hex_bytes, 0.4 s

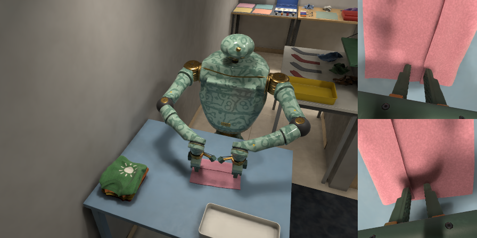R 81 1045 963, 4 98 18, -22 19 -96, 24. L 276 1044 918, 4 98 19, 21 -19 96, 24. Base. Camera 1072, -1 60 80, 100 2 0

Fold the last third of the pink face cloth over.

7FB92375A7318137FEBCD80A6EB7638BA8027FFC15800800800
